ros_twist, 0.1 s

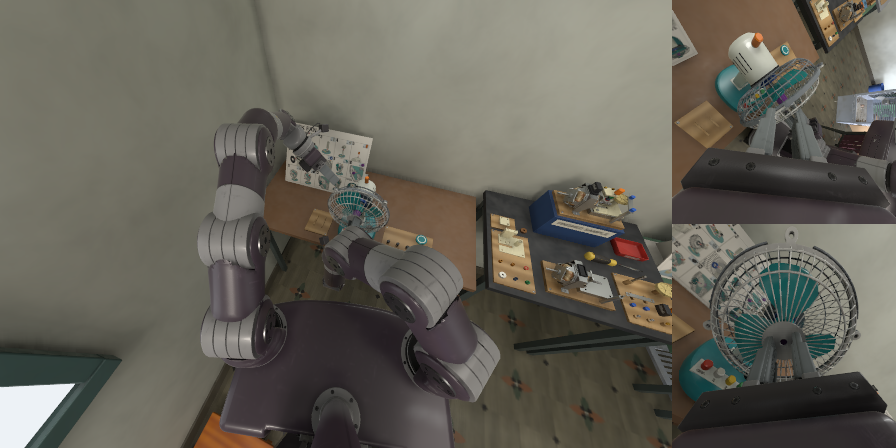R 472 0 215, 98 -20 1, -11 -50 86, 24. L 546 85 358, -13 -66 -74, -80 -38 47, 26. Base. Camera 13 10 902, 54 7 -84, 12 -99 0

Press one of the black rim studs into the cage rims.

right_twist: {linear: {x: 0.000, y: 0.000, z: 0.000}, angular: {x: 0.00, y: 0.00, z: 0.00}}
right_gripper: {position: 0.024}
left_twist: {linear: {x: -0.007, y: -0.039, z: 0.028}, angular: {x: -0.10, y: -0.67, z: -0.81}}
left_gripper: {position: 0.026}
cmd_vel: {linear: {x: 0.000, y: 0.000}, angular: {z: 0.00}}
